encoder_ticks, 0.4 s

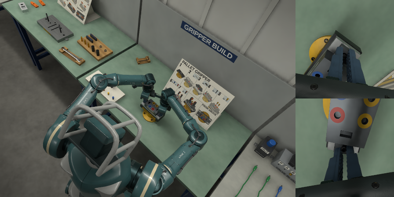R joints 90 24 -93 78 91 -87 -41, 532 -105 106, 0 0 -100, 100 10 0, 9. L joints 100 3 -116 55 -67 76 142, 572 30 104, 0 0 -100, 99 11 0, 9. Torso joints 459. Base. Camera -185 -212 1253, 55 17 -82, 44 -89 11
3068,2322,988,2938,3079,1062,1576,9,3184,2084,727,2670,1291,2913,3669,9,459,0,0,2048

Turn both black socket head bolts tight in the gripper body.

3059,2325,995,2952,3071,1062,2168,0,3154,2078,777,2639,1241,2941,3078,0,461,0,0,2048
